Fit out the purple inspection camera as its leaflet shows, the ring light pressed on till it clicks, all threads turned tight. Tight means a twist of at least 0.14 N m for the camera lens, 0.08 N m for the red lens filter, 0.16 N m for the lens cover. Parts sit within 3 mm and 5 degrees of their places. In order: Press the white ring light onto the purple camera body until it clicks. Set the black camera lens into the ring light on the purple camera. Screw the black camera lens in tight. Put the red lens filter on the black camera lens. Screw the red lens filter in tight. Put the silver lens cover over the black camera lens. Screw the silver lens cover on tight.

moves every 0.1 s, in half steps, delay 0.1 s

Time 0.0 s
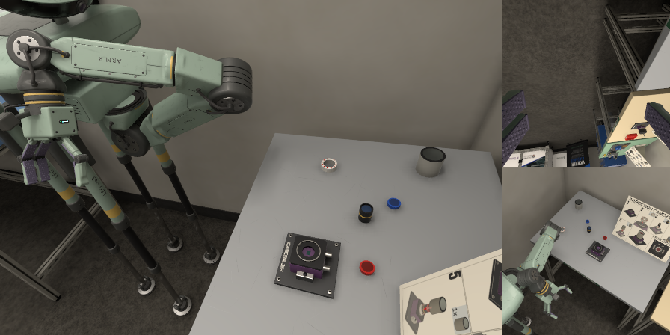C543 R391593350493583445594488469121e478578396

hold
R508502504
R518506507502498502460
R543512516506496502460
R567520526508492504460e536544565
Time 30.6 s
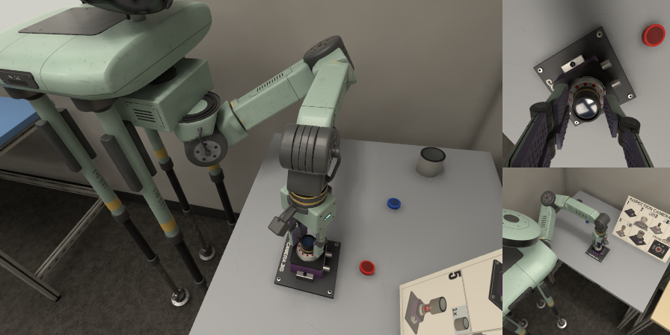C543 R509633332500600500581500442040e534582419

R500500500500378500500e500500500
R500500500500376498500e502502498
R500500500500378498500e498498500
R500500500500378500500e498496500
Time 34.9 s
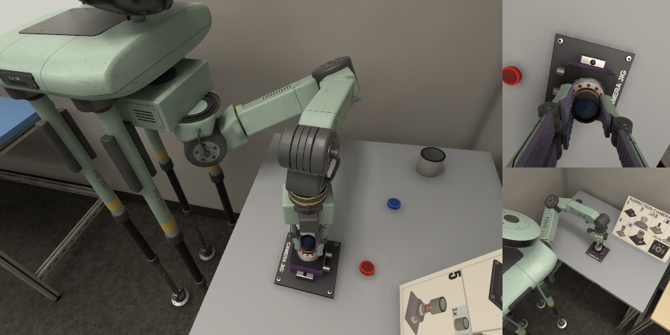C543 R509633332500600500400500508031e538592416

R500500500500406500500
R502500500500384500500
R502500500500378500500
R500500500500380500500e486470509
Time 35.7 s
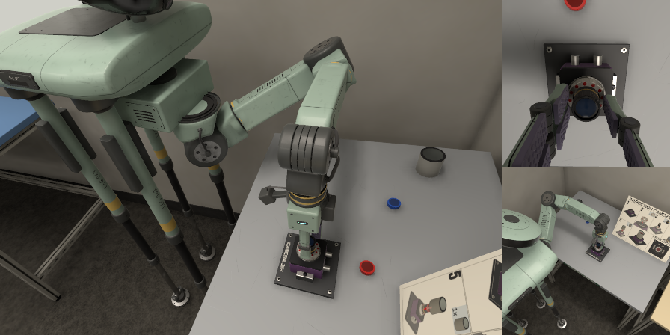C543 R510633332500600500489500401040e534582419

R500500500500378500500e504508500
R500500500500378500500e500500500
R500500500500380500500e500500500
R500500500500378500500e498498500
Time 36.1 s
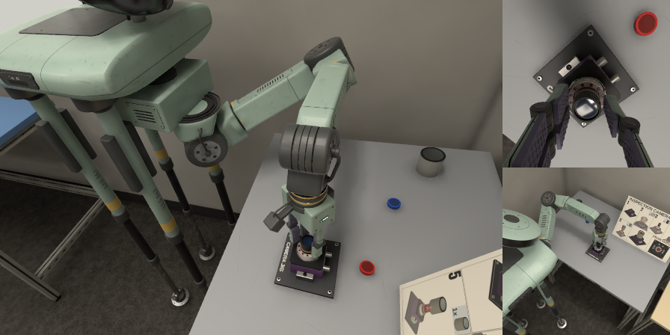C543 R509633332500600500570500429040e534583418

R500500500500382500500e500502500
R500500500500382500500e500500500
R500500500500380500500e498496500
R500500500500380500500e502504498
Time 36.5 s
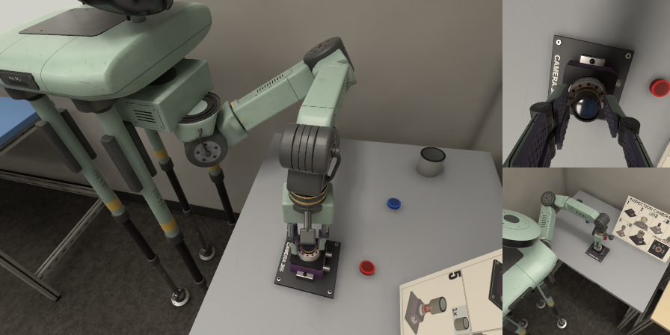C543 R510633332500600500600500508040e534582419

R500500500500380500500e500500498
R500500500502378500500e498496500
R500500500502388500481e502506496
R498500500500428500500e508516496
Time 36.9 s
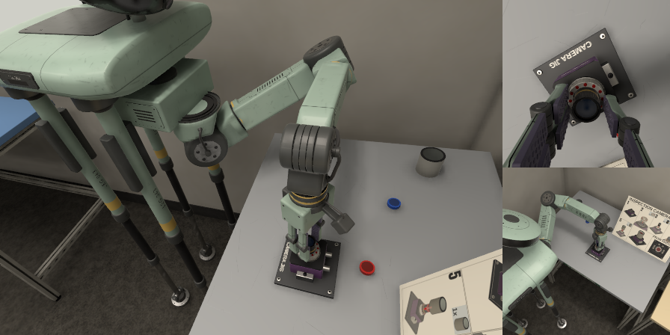C543 R510633332500600500558500582040e534583418

R500500500
hold
R500500500500508500500
R500500500500550500500
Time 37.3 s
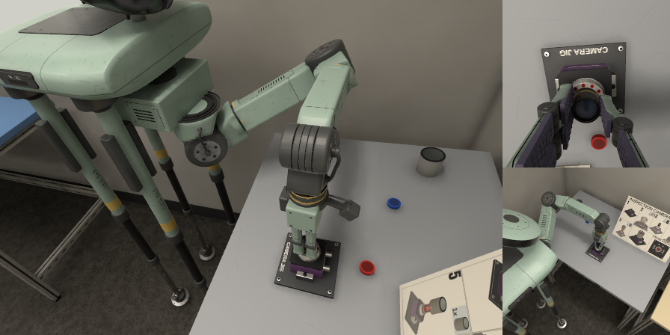C543 R509633332500600500540500592029e535584418

R500500500500594500500
R500500498500616500500e515540485
R500500498500618500500e508520492
R500500498500622500500e500498502
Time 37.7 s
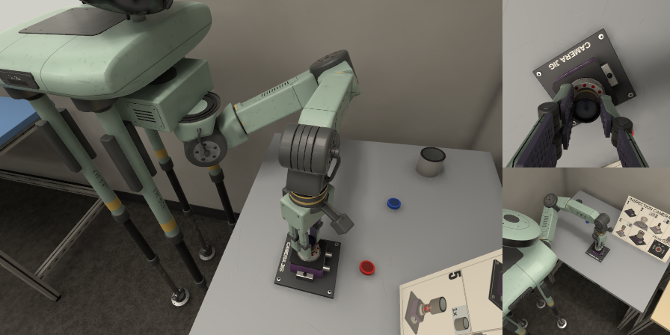C543 R510633332500600500588500547029e538591416

R498500498500620500500e500498502
R498500498500620500500e500500500
R498500498500620502500e498494500
R498500498500622502500e502502500
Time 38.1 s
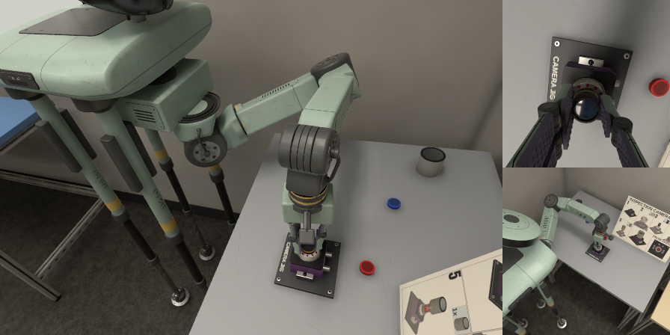C543 R510633332500600500592500462029e537590416

R498500498500618502500e500498502
R496500500500620502500e502506498
R496500500500622502500e500502500
R496500500500620502500e500500500
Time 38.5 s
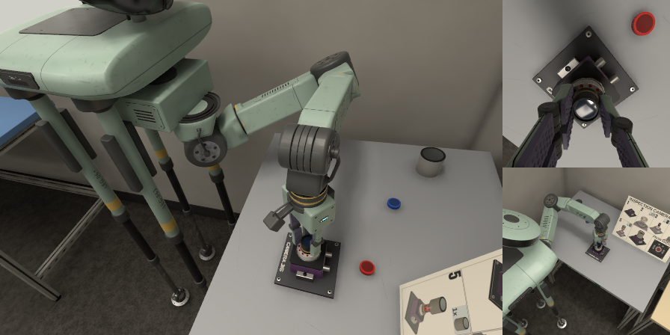C543 R510633332501600500531500405029e538591416

R496500500500622502500e500500500
R496500500500622502500e500500500
R496500500500620502500e502506498
R496500502502622502500e500498500
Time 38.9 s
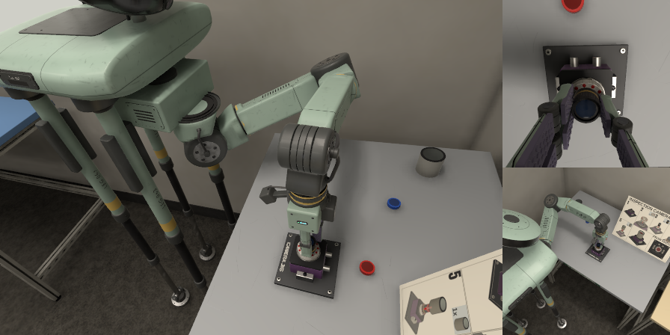C543 R510633332501600499446500416029e538591416

R496500502502616502500e504510496
R498498502502594502500e502504498
R498498502502572502500e498494500
R498498502502548500500
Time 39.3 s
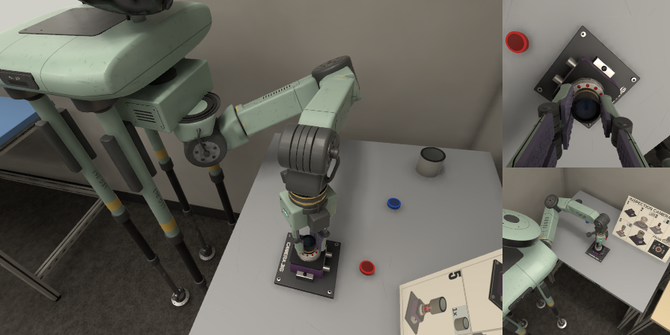C543 R510633332500600500403500476029e538591416

R498498502500532500500
R498498502500518500500
hold
hold
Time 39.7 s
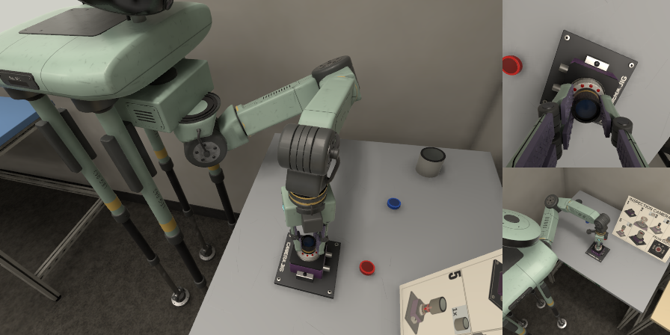C543 R510633332500600500400500495029e538593415

R500500500
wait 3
R500500502500500500520
R498498502
R498490502
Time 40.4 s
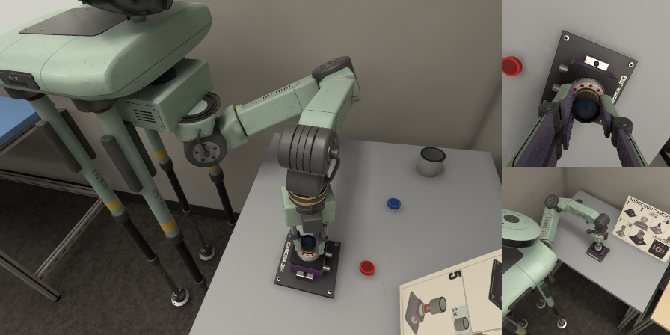C543 R509633332500600500400500496032e538593415

R500478500
R502460500500496500500
R512446498500486500500
R546450490500462500500
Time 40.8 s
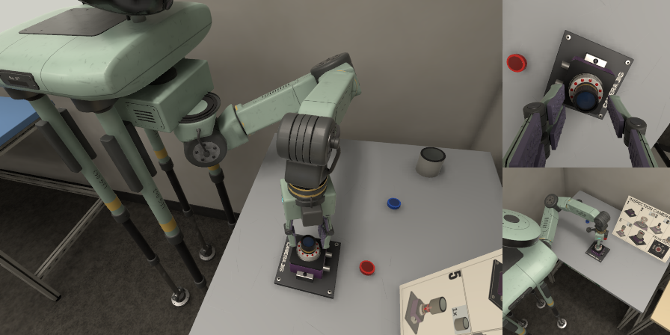C543 R510625332500600500400500491049e537589415

R581470483500438500500
R609506480502418500500
R611540480500412500500
R593576483500412500500e502508504
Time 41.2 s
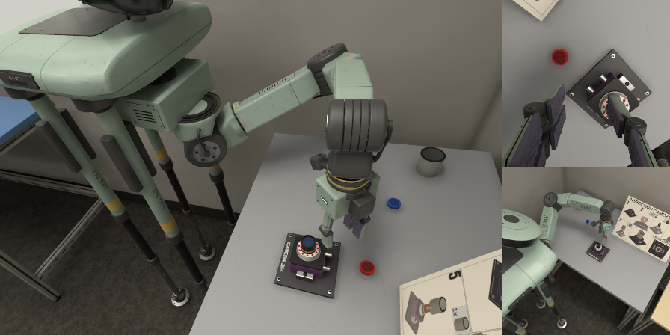C543 R530625328499600500419500442049e536586415

R568596487500416498500
R540588495500432498500
R516564497498454498500
R504542500498472498500
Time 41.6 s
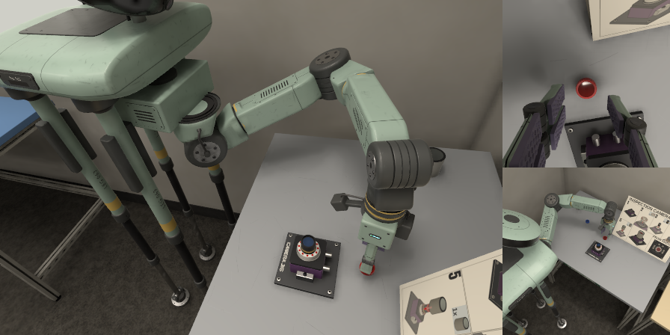C543 R540642326499600501456500410049e537589416

R500524500500484498500
R500510500
hold
hold
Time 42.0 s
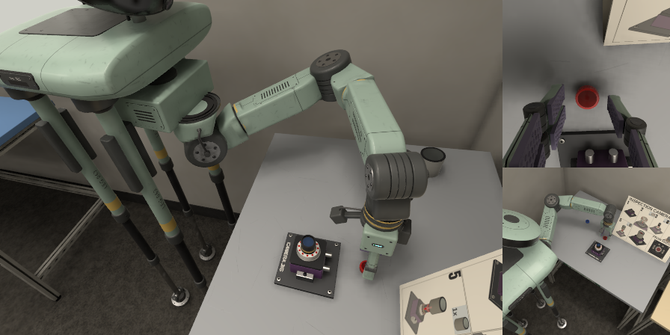C543 R540645326500600501463500407049e537590416

R496512500
R494524500
R496524500
R500516500500500500494
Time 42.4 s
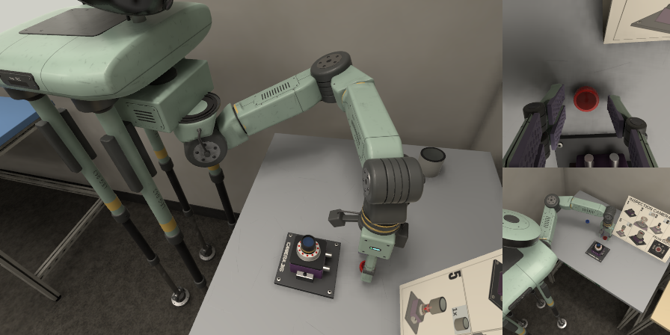C543 R539649326500600501463500407049e538591416

R500510500
R500506500500500500472
R500504500
hold
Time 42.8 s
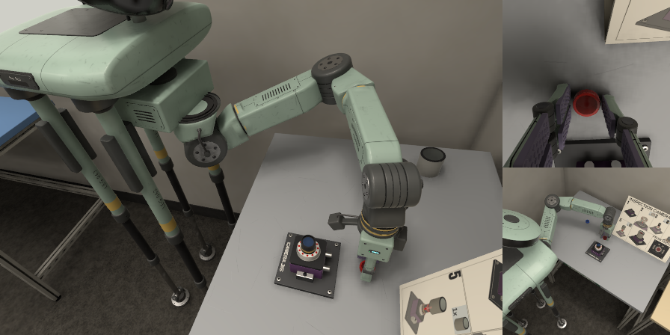C543 R539650326500600501463500407029e538592416

hold
hold
hold
R500492500
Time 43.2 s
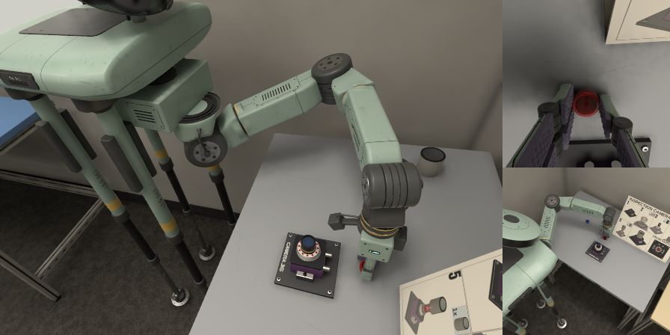C543 R539650326500600500463500407029e538592416

R500484500500494500500
R500474500500472500500
R498468500500444500500
R498464500500420500500
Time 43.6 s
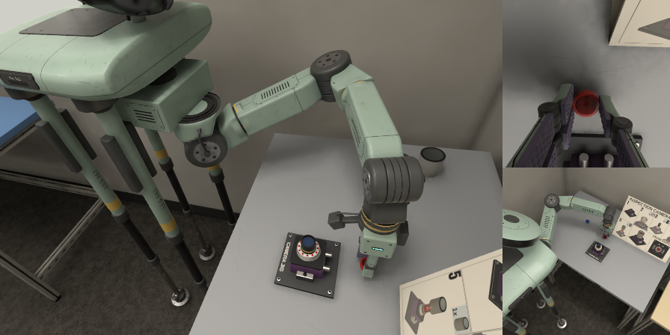C543 R539646326500600500482500402028e537588416

R496460500500402500500e494482500
R492460500500398500500e494484502
R490464502500396500500e498494498
R488464502500394500500e494486502
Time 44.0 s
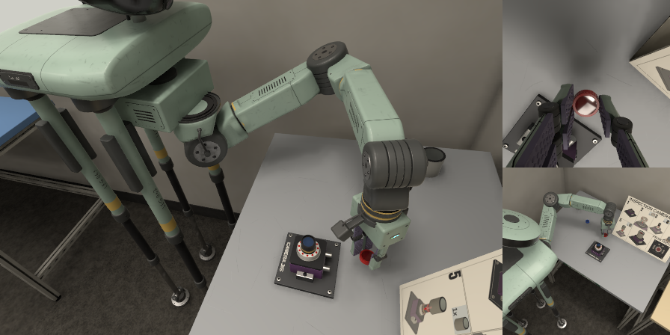C543 R538637326500600500552500415028e535584417

R484464503500394500500e496492500
R482466505502396500500e492482500
R478468505500396500500e496492500
R476470505500396500500e492482502
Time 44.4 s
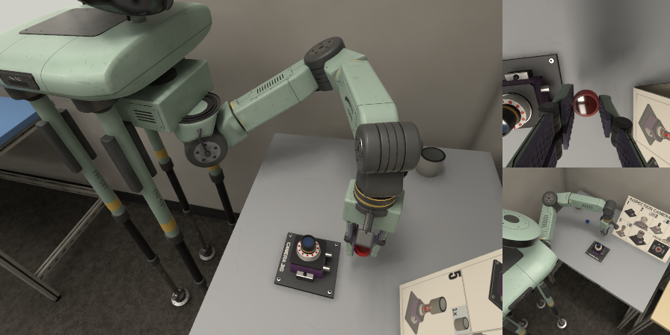C543 R534630327500600500597500474028e534582417

R472472505500394500500e496490502
R470476505502394500500e496490500
R466480505500394502500e498496500
R466482507500394500500e498496502
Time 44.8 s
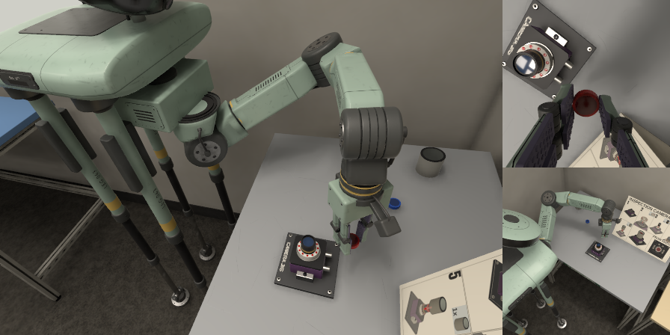C543 R528625328500600500588500548028e533579417

R464482507500394500500e494490504
R464488507500396502500e496494500
R462490507500394502500e496492502
R462494507502396500500e498494500
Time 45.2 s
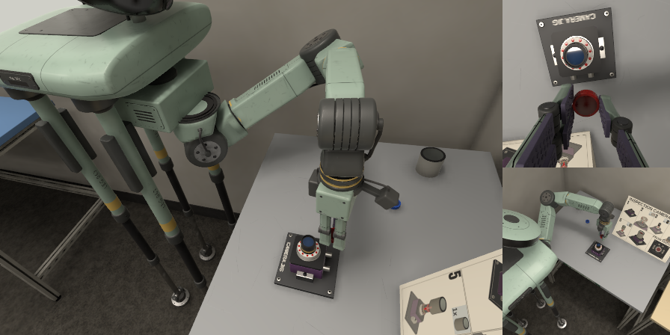C543 R520622330500600500530500595028e532578418

R460498507502392500500e502502498
R462504507500396500500e500502500
R466508507500400500500e500500502
R472510505500416502500e494490504
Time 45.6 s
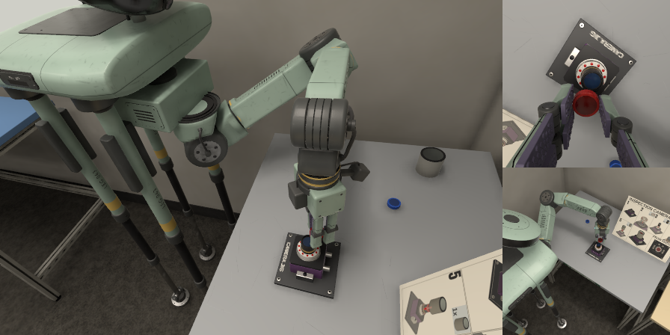C543 R512623332501600500456500590028e532578419

R480512503500434502500e488482506
R490512502500452500500e490484506
R496508500500472500500e502502500
R500504500500486500500e506510498
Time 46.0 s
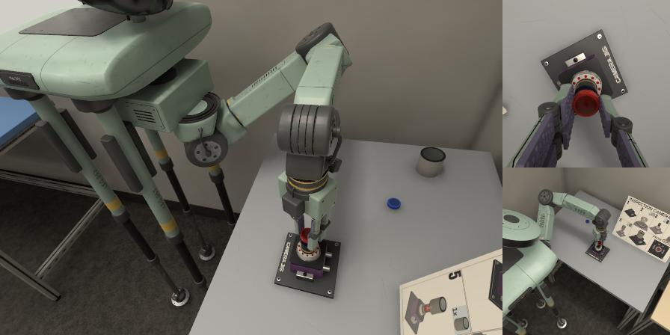C543 R509625332500600500427500568028e531575419

R500502500
hold
hold
hold
R500504500
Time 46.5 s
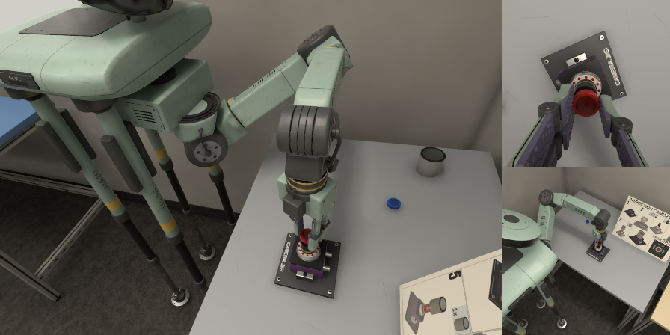C543 R509625332500600500425500566028e531576419

R500508500
R500512500
R500512500
R500510500
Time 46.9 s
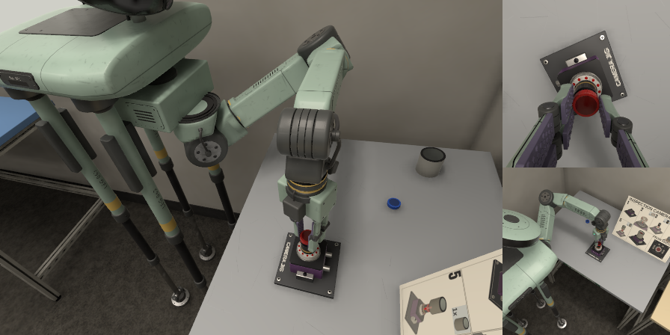C543 R509627332500600500425500566028e531577419

R500506500
hold
hold
R498502500500548502500
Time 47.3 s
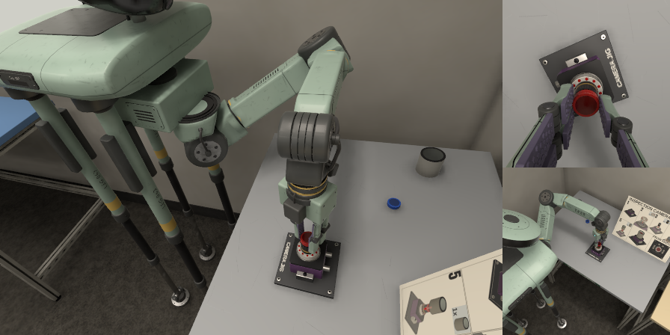C543 R510628332500600500425500566028e531577419

R498502500500596502500
R498502500500616502500e529562479
R498502500500620502500e525556481
R498502500500620502500e512528490
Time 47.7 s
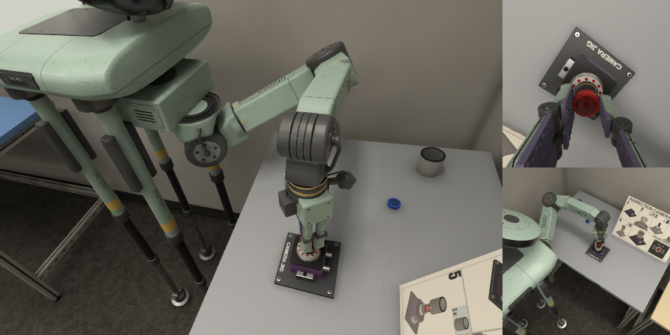C543 R510628332500600500492500600028e536587416

R498502500500620500500e504508498
R498502500500622500500e502506498
R498502500500622502500e500500500
R498502500500620502500e500502500
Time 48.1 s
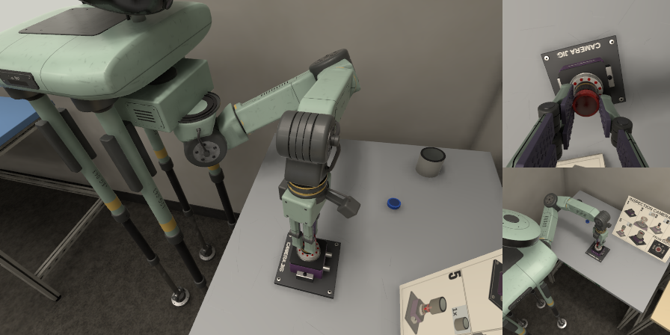C543 R510628332500600500570500571028e537588416

R498502500500620500500e502504498
R498502500500620500500e498496500
R498502500500622502500e500500500
R498502500500618502500e500502498
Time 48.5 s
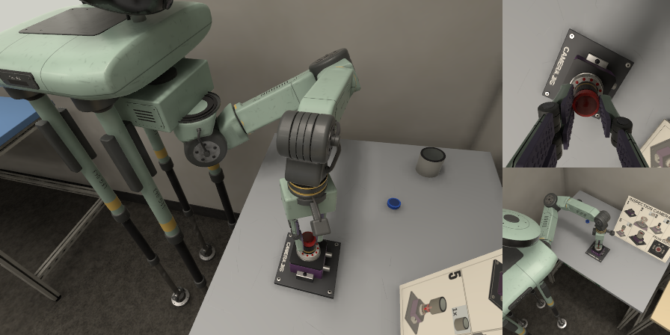C543 R510628332500600500600500492028e537588416

R498502500500620500500e500502496
R498502500500618500500e502504498
R498502500500620502500e500500500
R498502500500620500500e500500500
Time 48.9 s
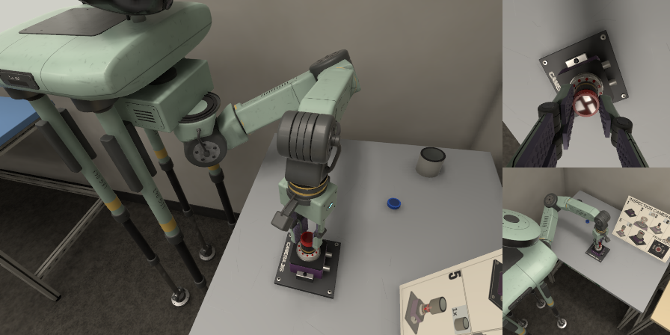C543 R510628332500600500559500419028e537589416

R498502500500622500500e502506498
R498502500502620500500e500498500
R498502500500622500500e500500500
R498502500500620502500e500502500
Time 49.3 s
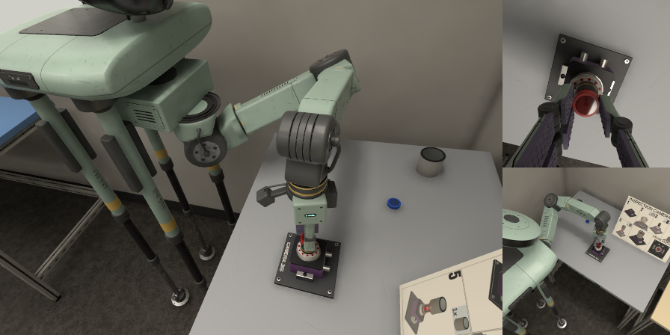C543 R510628332500600500476500403028e537589416

R498502500502618502500e498494502
R498502500500620500500e500500498
R498502500500620500500e502504500
R498502500500620500500e508520492
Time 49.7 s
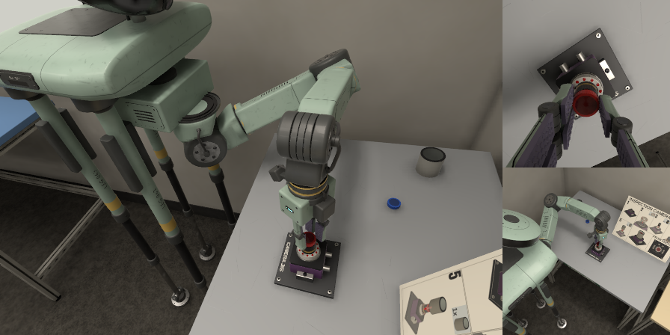C543 R510628332500600500411500455028e537589415

R498502500500612500500
R498502500500574502500
R498502500500528500500
hold
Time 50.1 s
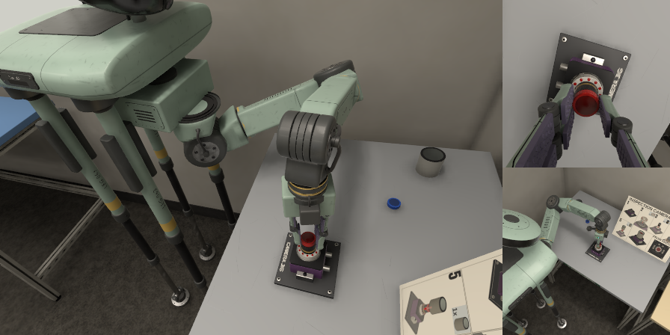C543 R510628332500600500400500507028e539594413

hold
R500500500
hold
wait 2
R500500500500500500511e496488504
